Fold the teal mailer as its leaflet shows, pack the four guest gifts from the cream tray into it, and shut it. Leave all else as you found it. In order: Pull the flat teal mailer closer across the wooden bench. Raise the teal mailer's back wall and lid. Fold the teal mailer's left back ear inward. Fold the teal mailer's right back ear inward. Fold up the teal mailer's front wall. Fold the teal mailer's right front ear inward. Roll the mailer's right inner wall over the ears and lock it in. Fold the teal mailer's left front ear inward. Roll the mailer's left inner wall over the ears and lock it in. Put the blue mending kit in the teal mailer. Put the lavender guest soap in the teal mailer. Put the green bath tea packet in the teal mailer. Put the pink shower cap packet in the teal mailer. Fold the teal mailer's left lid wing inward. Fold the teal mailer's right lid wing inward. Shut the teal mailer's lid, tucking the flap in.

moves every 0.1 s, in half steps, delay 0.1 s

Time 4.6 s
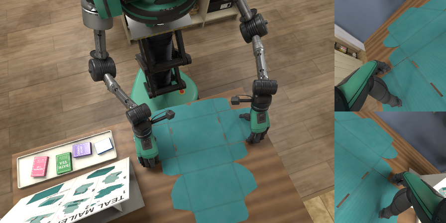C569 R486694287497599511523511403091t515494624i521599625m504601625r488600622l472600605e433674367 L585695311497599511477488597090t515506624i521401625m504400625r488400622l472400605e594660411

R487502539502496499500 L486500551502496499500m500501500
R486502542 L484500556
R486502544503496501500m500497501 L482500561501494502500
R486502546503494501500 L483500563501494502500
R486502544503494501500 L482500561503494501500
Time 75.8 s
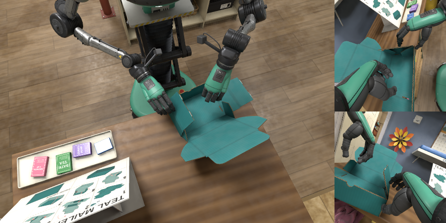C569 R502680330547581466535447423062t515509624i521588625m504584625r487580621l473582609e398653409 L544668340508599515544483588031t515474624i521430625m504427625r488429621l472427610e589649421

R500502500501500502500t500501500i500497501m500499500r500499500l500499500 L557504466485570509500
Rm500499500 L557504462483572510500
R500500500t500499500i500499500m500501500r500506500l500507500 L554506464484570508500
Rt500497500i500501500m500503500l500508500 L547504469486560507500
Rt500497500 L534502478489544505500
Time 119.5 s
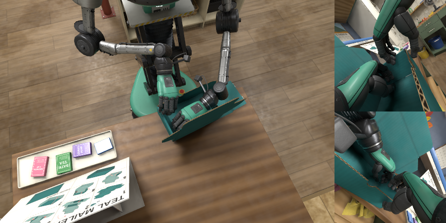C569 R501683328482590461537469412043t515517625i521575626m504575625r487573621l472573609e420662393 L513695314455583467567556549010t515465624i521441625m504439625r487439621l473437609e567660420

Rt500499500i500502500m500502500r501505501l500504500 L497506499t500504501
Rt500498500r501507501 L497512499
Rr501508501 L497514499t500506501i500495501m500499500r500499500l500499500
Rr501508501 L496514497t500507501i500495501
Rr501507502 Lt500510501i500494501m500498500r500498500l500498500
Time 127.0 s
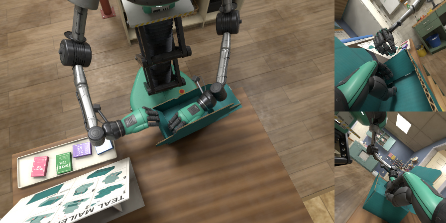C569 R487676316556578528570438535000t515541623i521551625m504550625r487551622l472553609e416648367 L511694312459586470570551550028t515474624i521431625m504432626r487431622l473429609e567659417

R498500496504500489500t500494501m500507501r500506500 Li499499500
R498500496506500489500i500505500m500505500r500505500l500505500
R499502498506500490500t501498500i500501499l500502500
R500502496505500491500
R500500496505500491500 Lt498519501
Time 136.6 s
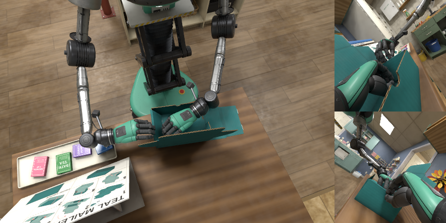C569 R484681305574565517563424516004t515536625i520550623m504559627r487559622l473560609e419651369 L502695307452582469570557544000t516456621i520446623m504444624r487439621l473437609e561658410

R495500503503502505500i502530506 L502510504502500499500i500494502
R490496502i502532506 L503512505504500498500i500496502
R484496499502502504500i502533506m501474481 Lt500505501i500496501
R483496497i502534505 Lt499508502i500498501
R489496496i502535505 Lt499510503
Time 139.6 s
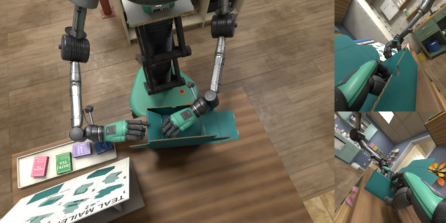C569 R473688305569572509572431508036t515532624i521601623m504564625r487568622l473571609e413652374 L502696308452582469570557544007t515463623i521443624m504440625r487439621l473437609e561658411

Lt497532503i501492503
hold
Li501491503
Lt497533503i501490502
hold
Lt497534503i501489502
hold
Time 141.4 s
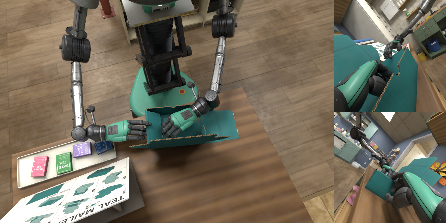C569 R474689305568573508573432509027t516540622i521602623m504562624r487570621l473574609e413652374 L502695308452583470570556544009t516464623i521440626m504440625r487439621l473437609e561658411

Rt500503498i499479502
Rt500503498
Rt500503499i499479502m500499499
Rt500503499i499478502 Lt496535502
Rt501503499i499477502m500499500 Li500490501
Rt501503499m500499500
Rt501503499i499476502
Rt500504499m500499500 Lt497534503
Rt500504499i499475502m500499500
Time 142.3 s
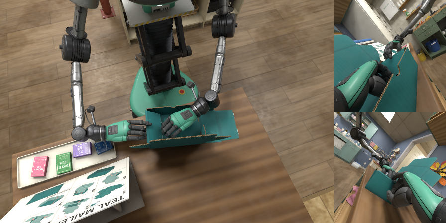C569 R474689305568573508573432509017t517548618i521601623m504560623r487569621l473574609e413652374 L502695308452583470570556544010t515465623i521440625m504440625r487439621l473437609e561658411

Rt500504498i499474502m500498500 Lt497533503i500489503
Rt500504498i499473501m500497499r500502501l500499500 L502512499501504497500
Rt500504498i499472501 L502500499503506496500
Rt500504498i499471501m500498499 L504490494504514494500i501489502
Rl500499500 L505482491505520491500
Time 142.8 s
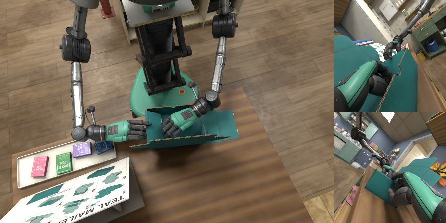C569 R474689305568573508572432509009t517554616i521600624m504557623r488568621l473574609e413652374 L503694308453583471571556543012t515467625i520441625m504440625r487439621l473437609e562657410

Rt501503499i499471501m500499500 L504478485504530489500t497525500
Rt501503499i499470501m500499500 L502476481506536489500t497517499i502486503
Rt501503499m500499500 L495474476506538489500t498507499
Rt500504498i499468500m500497499r500503501l500498500 L489470476504536489500t499497500i501486503
Ri499469500 L491480485503524492500t502479499i500498500
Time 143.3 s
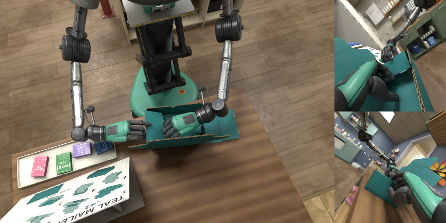C569 R474689305568573508572431509003t518559614i522598624m504555622r488566621l473573609e413652374 L504689306455588486584547526041t513493626i522435627m504440625r487439621l473437609e561647396

Lt502476498i499509498
Rt500500501m500499500r500501500l500498500 L501500497t502480498i499510498l499500500
Rt500497502i498476499 Li499507499
Rt499496503m500500501
Rt499494503i499479500m500501501
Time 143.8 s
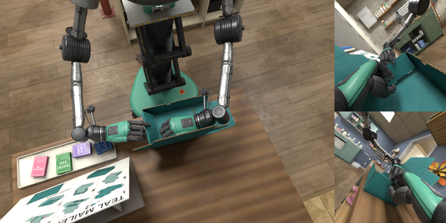C569 R474689305568573508572432509000t518561614i522593625m504553622r487566621l473570609e413652374 L503687304457590492588544517014t515468624i521438626m504440625r487439621l473437609e559641389

Rt499494503i499481500m500502501 L501502497500500500500t500499500l499500500
Rt499493503i499482500m500502501 L502502495
Rt499494503i499482500m500502501
hold
Rt500499500
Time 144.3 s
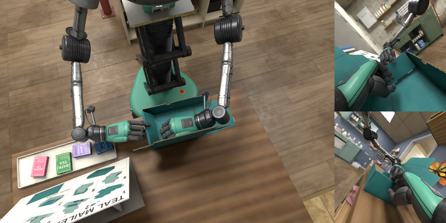C569 R474689305568573508573432509006t517553617i522593624m504554623r487566621l473570609e413652374 L503687304457590491588544517012t515467624i521439626m504440625r487439621l473437609e559641389

Rt500501500
Ll498500500
Rt500502499i499480500m500500499 L496504497500498500500
Rt500501499 L487512500501492502500
Rt500499500m500501500 L479518503500486504500l498500500
Rt500499500m500500501 L476522505501484506500l498500500
Rt500502499i499479500m500499500 L476522505500484509500
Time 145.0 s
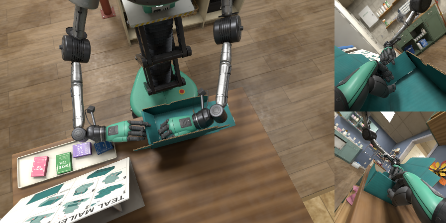C569 R474689305568573508573432509006t517553617i522593624m504555622r487566621l473570609e413652374 L501688304456589489587545521012t515467624i521439626m504440625r487439621l472437609e558644391

Rt500503499i499478500 L477520502498486510500
Rt500503499 L478518501497490512500l501500500
L479516499497496512500e488504503
Rt500499500i499479500 L480516496496500511500e489496494
Rt500498501i499480500m500501500 L481512493497500508500e490494489
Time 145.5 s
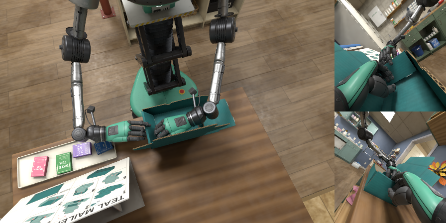C569 R474689305568573508573432509003t517555616i522593624m504554623r488566621l473570609e413652374 L495693305450585483580553528012t515467624i521440626m504440625r487439621l472437609e556649396

Rt499497501i499481500 L484510494498500505500e491494491
Rm500501501r500502501 L485506496e494494492
Rt499498501i499483500 L488506497e495494494
Ri499484500 L492504497m499497502
Rt500498501m500503501 L495502498500500500500
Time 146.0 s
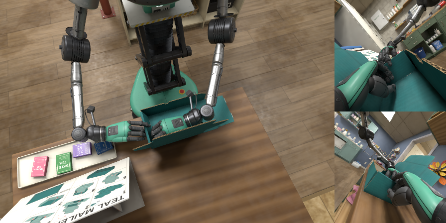C569 R474690305567574508573432509003t517553617i522589625m504552622r488564621l473570609e413652374 L492695304446582481578557527010t515467624i521440626m504443624r487439621l472437609e554647394

Rt500497502i499487501 Lm499494502
Rt499496502i499488501m500504502 Lm500493502
Rt499496502
R502508504t499496501i499488500 L493502499500494500500m500492503
R504506503t499497501i499488500 L488500499501486502500
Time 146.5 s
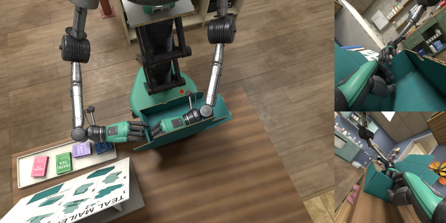C569 R474690305567574508573433509005t517550619i522589625m504552622r488564621l473570609e413652374 L492695304446582480577557527010t515466624i521440626m504443624r487439621l472437609e554647394

R504504505 L485500501501484502500m499491503
R504502505m500505502 L482498500499488503500m499490503
R506502504 L483498497499494503500
R509502505t499492503i499494500m500508503 L482498495m499488503
R511502506t498489504i499497500 L482498495i501496501m499488504
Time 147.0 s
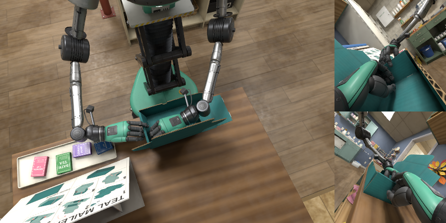C569 R473689305567574508574433508005t517548619i522586625m504550621r488561620l473570609e412652375 L490695303446581475573559535008t515466624i521443625m504444624r487439621l472437609e555652399

Rm500509504 L482498495498500501500i501495501m499486505e496494491
R512502507t499495502i499496501 Li501494501m499485505
Rt500503499i499493501m500508504 L486498498500502500500i501493501m499483505
Rt501507497i499492500m500508503 L488498499i501492502m499482505
Rt501507497i500491500
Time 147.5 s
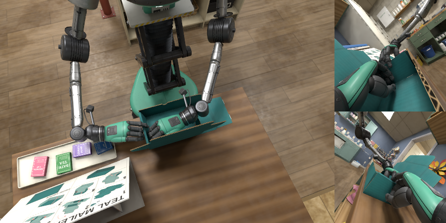C569 R473689305567574508574433507013t516540623i521587625m505549621r488560620l473570609e412652375 L489694303446580474572560534008t515467624i521443624m504445623r487439621l472437609e555651399

Rt500506498i500491500m500507503r500507502l500499500 Li500492503m499481506
Rt500505499 Lm499481505
Rt499496502i499496501m499510505 Li500493502m499481505
Rt499494502i499497500
Rt498485503i499484501m499518506r500506502l500498500 Li500494501m499482504
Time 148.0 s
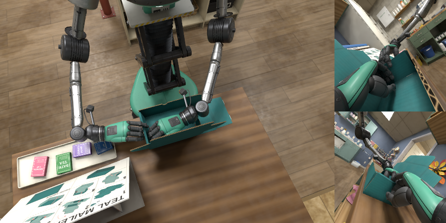C569 R473689305567574508574433507010t516543622i521586625m505548620r488559620l473569609e412652375 L489695303446580474572560534010t515466624i521439626m504441625r487439621l472437609e555651399

Rt499488502i500472499m500520505r500507502
Ri500469498m500523506r500508502 Lt501502501
Ri499466496m500526507r500510503
Ri498464494m499529509r500512503 Li500496501
Ri497462492m499532509r499513504 Li500497501
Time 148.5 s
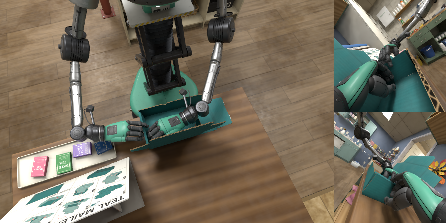C569 R473688305567574508574433507020t515530624i523582627m505548618r488558620l473567609e412652375 L489695303446580474572560535012t515466624i521438626m504439626r487439621l472437609e555651399

Ri497459490m499535509r499514504
Ri497458489m499538509r499516504 Lt500502500i500498501
Ri497458489m499538509r499515503
Ri496459488m500541509r499515502 Lt499500500i500499500m500484504
Rm500543509 Lt500499500i500500499
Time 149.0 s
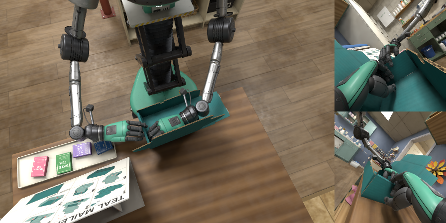C569 R473688304567574507573432506020t515530624i523579627m504550619r487563622l473567609e412652375 L489694303446580474572560535014t515468625i521437627m504440625r487439621l472437609e555651399

Ri498458487 L488498499i500501499
Ri501457487m500543509r501514502 L496496506501500497500i500503500
Rm500544510 L502494514502498495500i500502500
Ri493459487m501544510 L507490519504498494500
Ri498458486m501545509 L510488522507496492500t500504500i500498499m501483502r500497500l500496500
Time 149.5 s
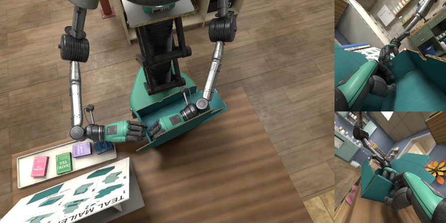C569 R473688305567574507573432507021t515530624i521579626m504552621r487568622l473567609e412652376 L490694305448581473572559537014t515467625i521439626m504437627r487439621l473437609e557652401

Ri499457486m501544507r500508501 L512486521512490492500i500496500m501484501r500496500
Rm502543507r500506501 L513486518518482491500i500497500m501488500
Rm503543506r500503501 L513482518527468492500m500493500
Rr500500501 L510480517536456492500m500499500e542498520
Rm504540505r500495499 L509478515540448496500m500504499e516510525
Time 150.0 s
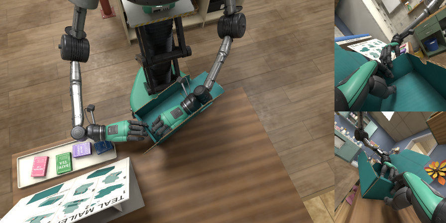C569 R474688305567574508574433508024t515529624i522579626m503558625r488575623l473567609e412652375 L494691310458588478568547557026t515470625i521436626m505422628r487435621l473433609e568653406

Rr500492498 L508482512539444499500t500505500i500495500m500506498r500495500l500495500e485522529
Rm505536503r500492498 L511488504535442504500m500506498
Rm506534503 L510494498531440505500m499505499l498495500
Rm506532502 L508498494527440510500t500502500i500498500l496496500e461520521
L509502491525438510500l494497500e471512509
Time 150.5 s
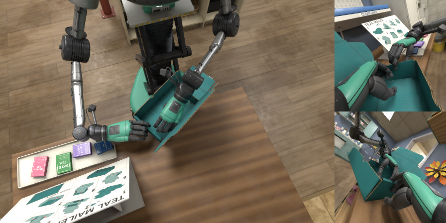C569 R475689305566574508574433508030t515529624i523584626m503565627r488566622l473567609e412652375 L494688313464592487531525592029t515475625i521431626m504430626r487430622l477429609e564658413

Rm507529501 L508506489523436511500l493497500e479504499
Rm507528502 L509510491524434513500l493497500e467506500
Rm508528502 L509514491524436513500l492497501e460506499
Rm508527502 L509514491522442514500l491497501e462502494
L507514492521450512500l490497501e463500493
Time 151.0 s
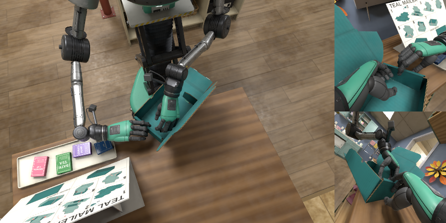C569 R476689305566575508574434508031t515529624i523584626m503565626r488565622l473567609e412652375 L493687312463591482479510597029t515475625i521431626m504431626r487430622l477428609e555660414

Rm509527502 L508512494516460510500e467500496
Rm509527502 L507510497512476507500l492498500
Rm509526502 L508508498l496499499
Lr499497500l498500499
Rm509526502 L508508498503500501500r499496500l499500499
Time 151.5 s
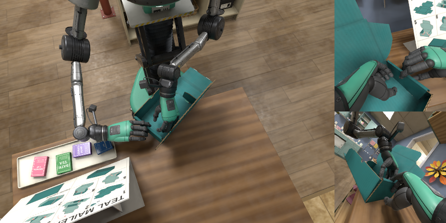C569 R476689305566575508574434508030t515529624i524584626m504565626r488565622l473567609e412652375 L493688311462591481457501590029t515475625i521431626m504431626r488432621l468428609e548660413

Ll499500500
Rm510526503 Lr499496501l499500500
Rm510525503 Lr498495501l500500501
Ll501501500
Ll502501500
Lr498495500l503501500
Ll503500500
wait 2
Lr497494500l501500500
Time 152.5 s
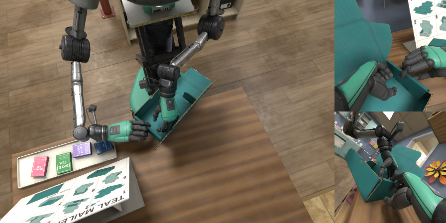C569 R476689305566575508574434507030t515529624i524584626m504565625r488565622l473567609e412652375 L493688311462591481457501590029t515475625i521431626m504431626r488431621l472428609e548660413

Rm510524503
hold
hold
Lr497494501
hold
Lr497494500
hold
Rm510523504 Lr498494500
L510506498
hold
Rm509523503
hold
Rm509522503
Rm509522502
hold
hold
Rm509522503
hold
hold
hold
hold
Rm509521503
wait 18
Rm508520502
hold
hold
Rm508521503
hold
hold
hold
Rm508521504 Lr498495500
hold
hold
hold
Lr498494500
hold
hold
hold
hold
hold
hold
hold
hold
hold
hold
Rm508520503
hold
Lr498493500
hold
Lr498493501
hold
hold
hold
Lr498495500
hold
Lr498496500
hold
hold
Rm508519503
Lr498496499
L504512500503484501500e498498496
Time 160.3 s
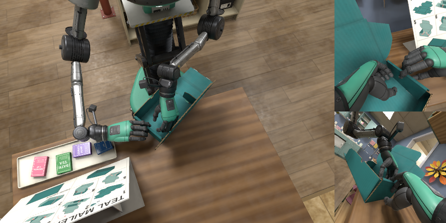C569 R476689305566575508574434508030t515529624i524584626m504564625r488565622l473567609e412652375 L492688311462591481457501590030t515475625i521431626m504431626r488430622l473428609e548660413

L499518503503464501500e490494489
L492524506503450501500e481490478
Ri496453486m508520504 L486526504503446501500e472484469
L483526501503448501500r499498501e464480466
Ri496454486 L483522497503454501500r500500501e461478465
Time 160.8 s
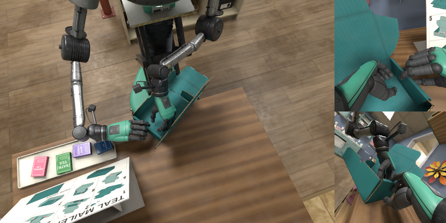C569 R475688305566575508574433508028t515529624i524581626m504563625r488565622l473567609e412652375 L491692312469591471433501574030t515475625i521431626m504431626r486427621l473428609e545659409

L484514494503468501500r501503500e468480471
Rm508522504 L488510493503484501500r502504500e483484477
Ri496455487 L489508492r502505500e494486483
L489506492e499488483
Rm508523503 L489506492501500502500r500503500e499488485
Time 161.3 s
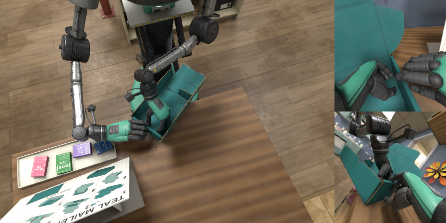C569 R475688305566574508574433509027t515529624i524581626m504562626r488565622l473567609e412652375 L489694310477591465417501555030t515475625i521431626m504431626r488429621l473428609e539654402

Ri496456487 L491504491e499490485
Rm508524503 L489504490r500501501e499488485
L489504490e499490485
Rm508525504 Lr500500501e499492489
Rm508526504
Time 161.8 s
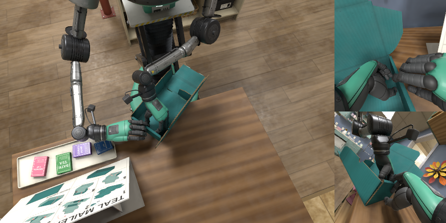C569 R474688305567574508574433508026t515529624i524580626m504561625r488565622l473567609e412652375 L487694309478591464416501554029t515475625i520431625m504431626r488432621l473428609e539651398

Rm508527504 L493504494i502499501r499498500
hold
Rm508528504
Li503499500
Ri497457488m508529504 Lr500498501
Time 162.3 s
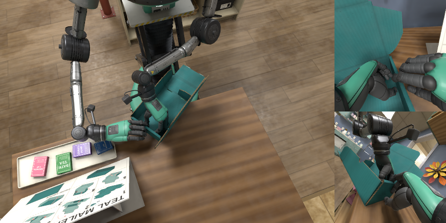C569 R474688305567574508574433508026t515529624i524580626m504561625r488565622l473567609e412652375 L487694309478591464416500554029t515475625i520431626m504431626r487431621l473428609e539651398

Li503499500
Rm509530504 Li503499500
Ri497457488
Rm509531503
Lr499497501
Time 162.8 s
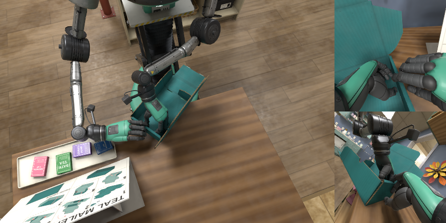C569 R474688305567574508574433508026t515529624i523580626m504561625r488565622l473567609e412652375 L487694309478591465416500554030t515475625i521431625m504431626r488431621l473428609e539650398

hold
hold
Rm509532503
hold
Rm510532504 Lr499497502
Ri497457488
Li501500501
Rm510532503
Lr499496501
Li501500500
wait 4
Rm511532503 Lr500496501
Ri497458489
hold
hold
hold
Li500501500
hold
hold
Li501501500
Li501501499
hold
hold
hold
Rm511531503
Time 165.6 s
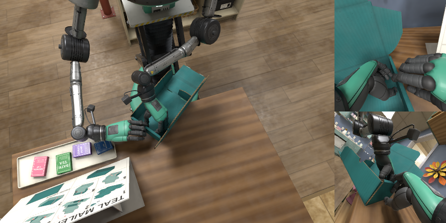C569 R474688305567574507574433508027t515529624i523580626m504562625r488565622l473567609e412652375 L487694309478591465416500554030t515475625i521431625m504431626r488430622l473428609e539650398

Lr500497501
Ri497457488
hold
Li501501501
hold
Li501502501
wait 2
Lr499498500
Rm512531503
hold
Li502500500r500499501
Li502500499
hold
L493504494e502494490
R504508505 L490504494r499499501e503490488
R505508506 L489504492i501500500e502490486
L488502493r500500501e501490488
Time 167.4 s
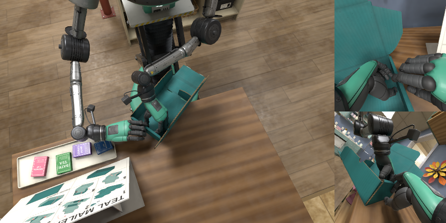C569 R474688305567574507574433508027t515529624i523580626m504562625r488565622l473567609e412652375 L487694308478591465416501554029t515475625i521431625m504431626r488429622l473428609e539650397

R505506506 L487502491e500490487
R506506508 L488502493e501490488
L488502493499504503500e501490488
Li502500501e500492491
hold
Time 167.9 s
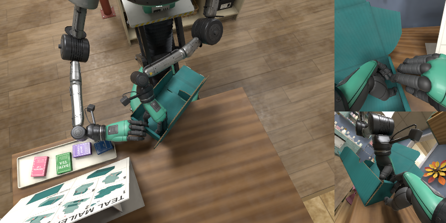C569 R474688305567574507574433508025t515529624i523579626m504560625r488565622l473567609e412652376 L486694308478591465416501554029t515475625i520431625m504431626r488429622l473428609e540647394

Lr500501500
hold
Rm512533504 Lr500501499
Li503499501
L488502493
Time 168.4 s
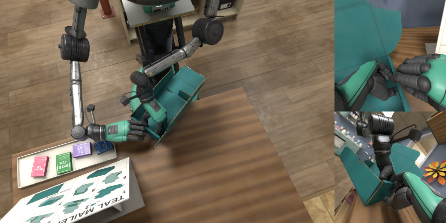C569 R474688305567574507574433507025t515529624i523578626m504560625r488565622l473567609e412652376 L486694308478591464416501554029t515475625i520431625m504431626r488430622l473428609e540647393

L487502491e499490489
R509510509 L487504491e500488487
R509512509 L489506492e503488488
R509514509m512535504 L490510494e502490490
R509516509 L490512494e500492491
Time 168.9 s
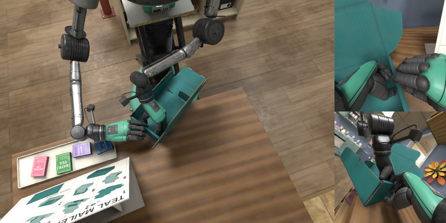C569 R474688305567574507574433507024t515529624i523577626m504559624r488565622l473567609e412652376 L486694307478591464416501554029t515475625i520431626m504431626r488430621l473428609e541645392

hold
Li504499500
Lr499499501
Lr499499502
hold
R510516513502498504500 L493508494500508504500
R514516516502502504500 L496508495500512504500e518498496
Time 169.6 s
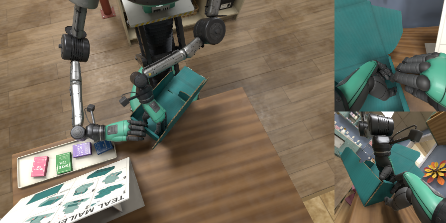C569 R474688305567574506573432508024t515529624i523577626m504559624r488565622l473567609e412652375 L486694307479591464416502554029t515475625i521431625m504431626r488431621l473428609e541644390

R517516518502506504500m512536504 L499510498500516504500r498498502e527498496
R521516521502506504500 L502510499500518504500r498497502e530502499
R524516524502508504500m513536504 L504510503500520504500
R528516527502510504500e488510536 L506508504500520504500r497494503
R529516528502510504500 L508508503500520504500
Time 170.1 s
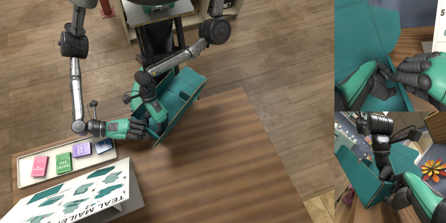C569 R475688306567574500574433501023t515529624i523576626m504559624r488565622l473567609e409654382 L487694308476591467421501562030t515475625i521431625m504431626r488434621l473428609e547644390

R529516528502510504500 L508510503500520504500r497492503
R531518528502510504500 L506510504500520504500
R531516528502510504500 L507510506500520504500r497490503
R533516529502510504500 L510510506500520504500r497490503
R536516529502508504500m513536504 L512510507500520504500r497489503
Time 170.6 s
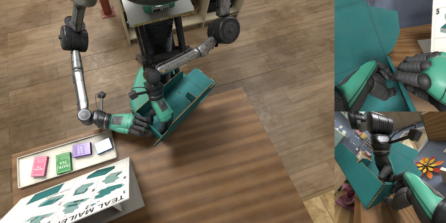C569 R478688309567574491573433490023t515529624i523576626m504559624r488565622l473567609e407656391 L490694310472591471430501571030t515475625i521430625m504431626r488434621l473428609e556644392

R537516531502508504500 L513510509500522504500r497488503
R536516529502510504500 L511510510498522505500
R534518530502510504500m514536504 L510510511500520504500r498490503
R534518530502508504500 L510510513500518504500
R536516529502506504500m514536504 L512510512501518506500i503502500
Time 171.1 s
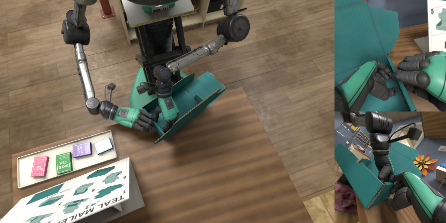C569 R483688313565574482571433480023t515529624i523576626m504559624r488565622l473567609e407658401 L495694313468591475440501580031t515475625i521429626m504431626r487430621l473428609e565644394

R539516530502506504500 L515510513501518506500i503503500e538496511
R541516531502506504500 L515510513500518504500
R541516531502506504500m515536504 L513510514500518504500i503504500
R539516530502504504500 L512510512500516504500
R538516529502504504500 L510510513503516505500i502505499
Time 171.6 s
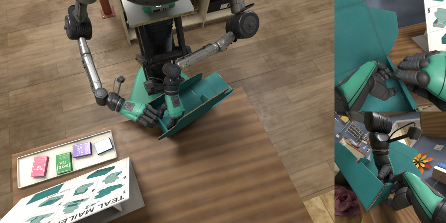C569 R488688318563574475568432472023t515529624i523576626m504560625r488565622l473567609e407659409 L500694316466591478449502586031t515475625i521428626m504431626r487431621l473428609e574643397

R537516527502502504500 L508510512503516505500i502505499
R533516524502502504500e501500513 L507510510502514504500i502506499r498490503
R527516520m515535503e500500504 L502510508500512504500i502506499
R523516516502496504500 Li502507499r498489503
hold
